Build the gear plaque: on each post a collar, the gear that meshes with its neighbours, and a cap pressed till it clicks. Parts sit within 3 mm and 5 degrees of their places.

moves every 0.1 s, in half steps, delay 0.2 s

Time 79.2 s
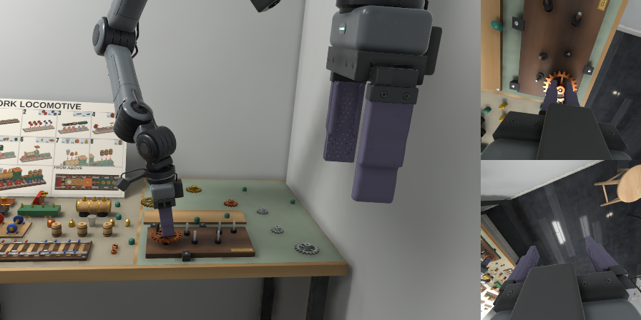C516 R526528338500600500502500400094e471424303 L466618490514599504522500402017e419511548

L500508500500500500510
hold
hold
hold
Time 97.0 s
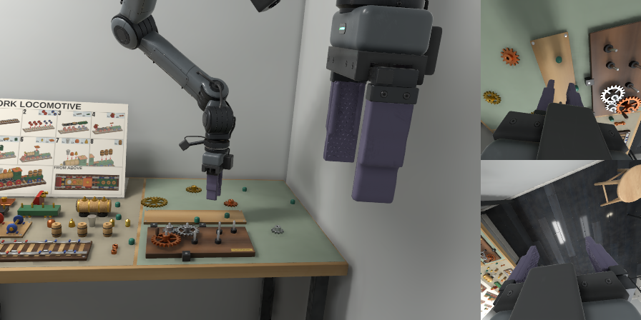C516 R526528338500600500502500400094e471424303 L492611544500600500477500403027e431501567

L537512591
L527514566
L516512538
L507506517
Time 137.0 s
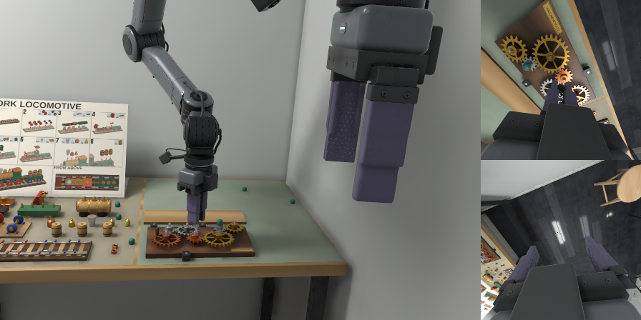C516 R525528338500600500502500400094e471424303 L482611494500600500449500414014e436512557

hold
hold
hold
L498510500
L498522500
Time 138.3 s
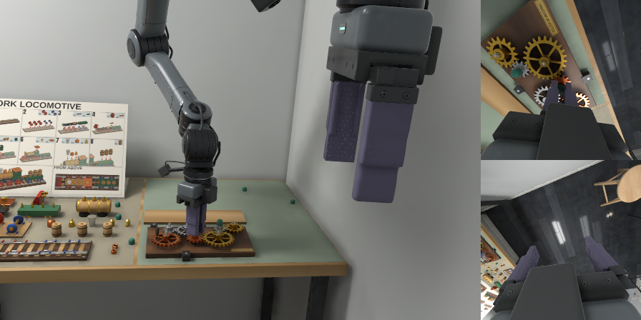C516 R526528338500600500502500400094e471424303 L482618493500600500449500414014e439514556

L500502500
L498496500500500500510
L500494500
hold
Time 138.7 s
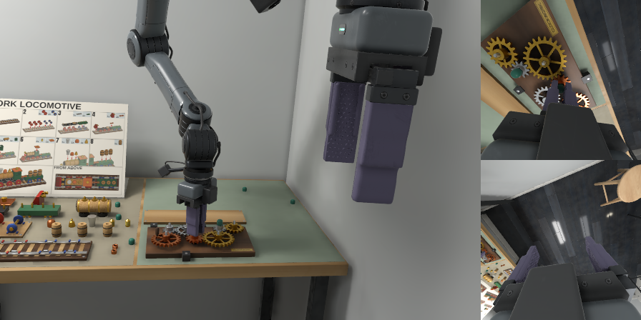C516 R526528338500600500502500400094e471424303 L482618493500600500449500414014e439514556

hold
hold
hold
hold
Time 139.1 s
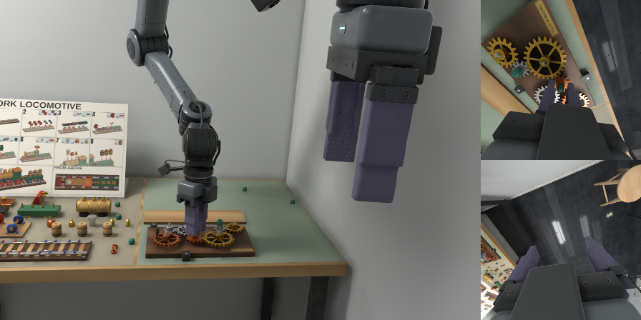C516 R526528338500600500502500400094e471424303 L482617493500600500449500414024e439514556

hold
L498488500
L496474501
L482476501
L464484500
L437488500
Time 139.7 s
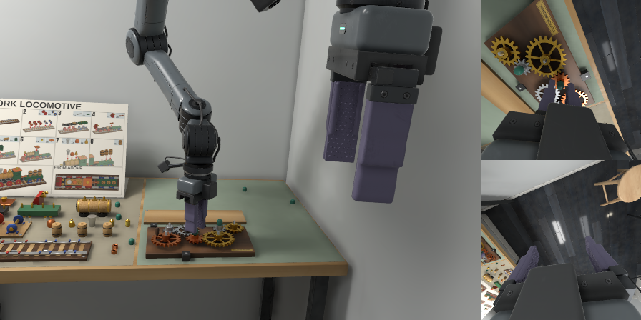C516 R526528338500600500502500400094e471424303 L481614493500600499449500414024e437512558

L417490502
L403496502
L405500501
L409508503502500500500
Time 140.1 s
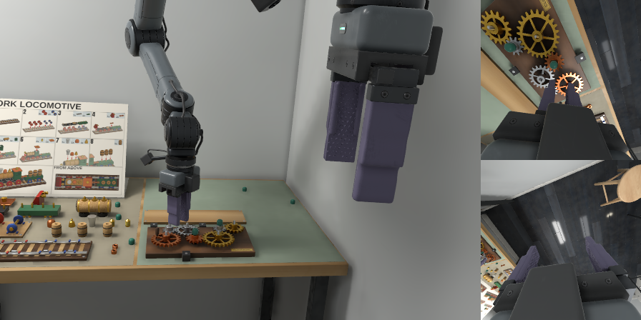C516 R526528338500600500502500400094e471424303 L463611494500600500449500414024e436506564

L417514502
L439514500500500500500
L464510500
L484506501
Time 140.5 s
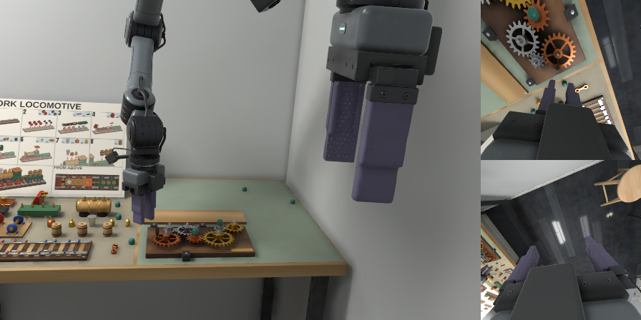C516 R525528338500600500502500400094e471424303 L447613494500600500449500414024e433505565

hold
hold
hold
L500522500e507510491
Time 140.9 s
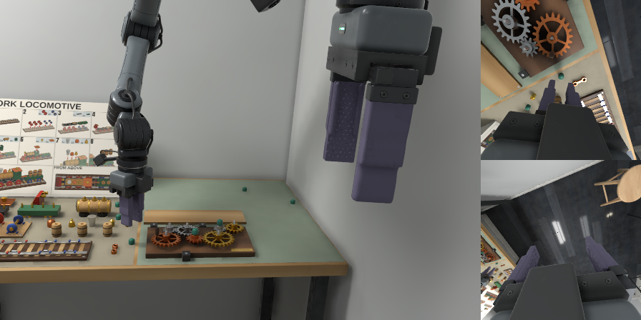C516 R526528338500600500502500400094e471424303 L443614494500600500449500414024e433505564

L500546500
L502550498
L500542500
L500532502
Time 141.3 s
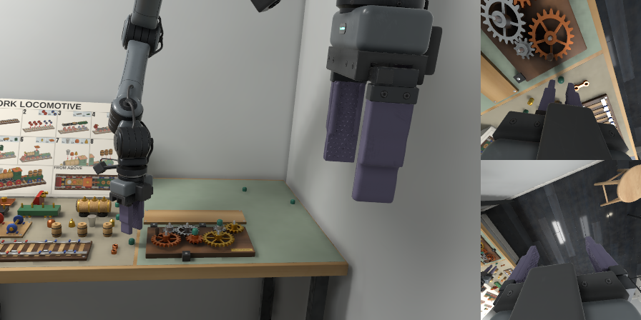C516 R526528338500600500502500400094e471424303 L443623494500600500449500414024e433508561

L500524500500500500476
L500514500
L500506500
hold
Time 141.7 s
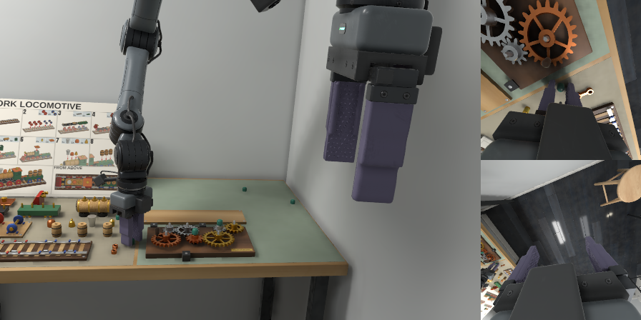C516 R526528338500600500502500400094e471424303 L443627494500600500449500414024e433510558

hold
hold
hold
hold
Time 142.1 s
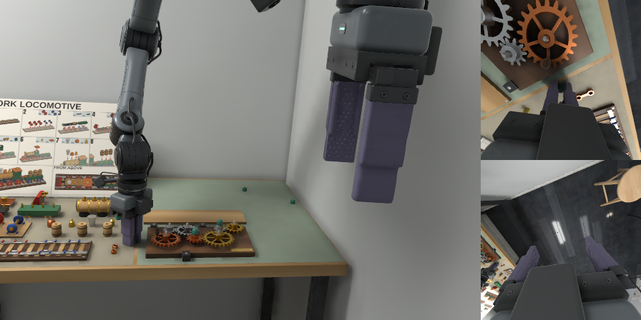C516 R526528338500600500502500400094e471424303 L443628494500600500449500414014e433510558

hold
L500480500
L502460500
L508456501500494500500
L518458497500486500500
L536450494500482500500
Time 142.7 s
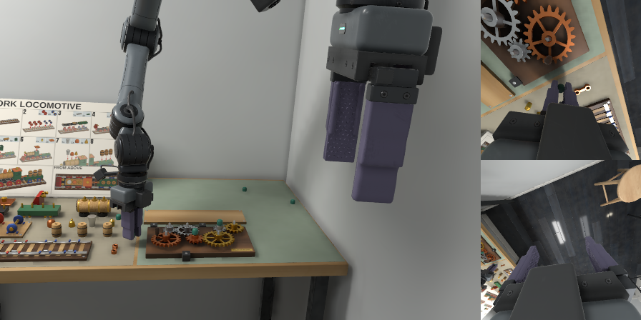C516 R525528338500600500502500400094e471424303 L444621494500600500451500413014e433507561

L553442491500478500500
L571462488500476500500
L577490485500476500500
L561504488500478500500
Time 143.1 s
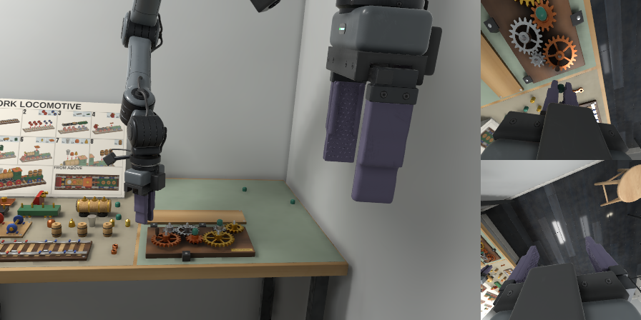C516 R526528338500600500502500400094e471424303 L455611492500600500465500406014e432505563

L536504494500484500500
L516502497500492500500
hold
hold
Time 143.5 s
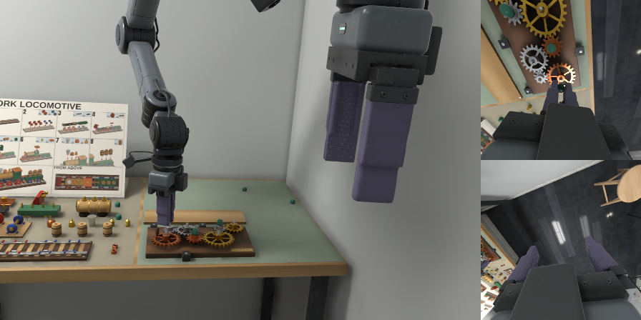C516 R526528338500600500502500400094e471424303 L465611490500600500477500403014e430508559

hold
L500512500
L500522500e510508496
L500520498
L500518502
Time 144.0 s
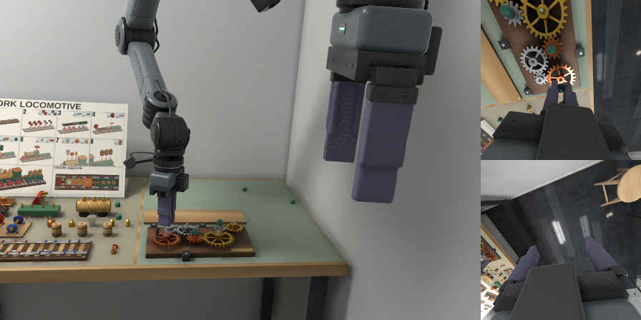C516 R525528338500600500502500400094e471424303 L464614490500600500477500403014e431509558

L498516500
L500514500
L500514500
L500516500
